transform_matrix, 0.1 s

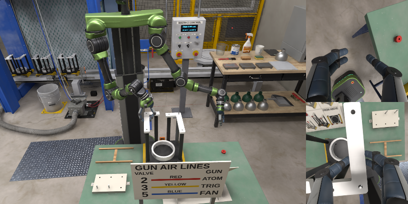R 518 35 337, 33 -9 -94, -20 -98 3, 30, tips 0 -23 144, 12 24 146, -12 24 146. L 425 673 106, 32 9 -94, 77 -61 20, 43, tips 0 31 145, 12 -30 146, -12 -30 146. Base. Camera 1596 -158 1221, -81 18 -56, 23 97 -2
right matrix: 0.924 -0.199 0.326 0.518 -0.178 -0.980 -0.093 0.035 0.338 0.028 -0.941 0.337; gripper: 0.030; thumb: 0.000 -0.023 0.144; index: 0.012 0.024 0.146; middle: -0.012 0.024 0.146
left matrix: 0.558 0.767 0.317 0.425 0.788 -0.609 0.088 0.673 0.260 0.201 -0.944 0.106; gripper: 0.043; thumb: 0.000 0.031 0.145; index: 0.012 -0.030 0.146; middle: -0.012 -0.030 0.146
base: 0.000 0.000 0.000

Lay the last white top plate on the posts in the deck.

right matrix: 0.924 -0.199 0.326 0.517 -0.178 -0.980 -0.092 0.035 0.338 0.027 -0.941 0.327; gripper: 0.015; thumb: 0.000 0.003 0.133; index: 0.012 0.000 0.137; middle: -0.012 -0.001 0.137
left matrix: 0.557 0.767 0.318 0.425 0.788 -0.609 0.088 0.673 0.261 0.202 -0.944 0.105; gripper: 0.044
